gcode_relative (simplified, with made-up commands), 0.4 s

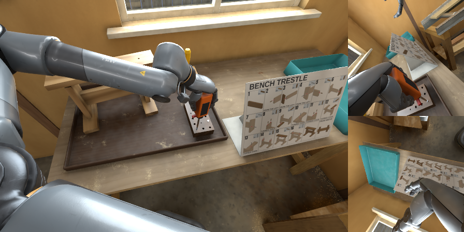R 614 -427 1239, 100 3 0, 0 0 -100, 90, tips 17 -7 124, 28 99 125, 6 100 124, -17 101 121. L 490 33 1039, 2 -1 -100, -60 80 -3, 35, tips 17 -21 123, 26 -73 124, 6 -73 125, -14 -67 121. Base. Camera 120 21 1461, 57 17 -80, 29 -96 0

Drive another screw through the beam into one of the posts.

T1 G91 G1 X0.0 Y0.0 Z0.0 A0.0 B0.0 C0.0 S90.4
T2 G91 G1 X0.1 Y0.0 Z12.3 A0.0 B0.0 C0.0 S20.3
